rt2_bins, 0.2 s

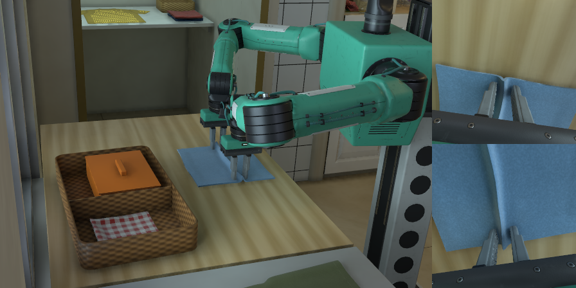R 463 -162 776, 1 0 -100, 98 19 1, 20. L 425 55 776, 0 0 -100, 98 19 0, 23. Base. Camera 696 1463 1490, -13 -91 -40, -99 12 4

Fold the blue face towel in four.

0 128 128 128 128 128 128 213 128 127 127 128 128 128 210 128 128 128
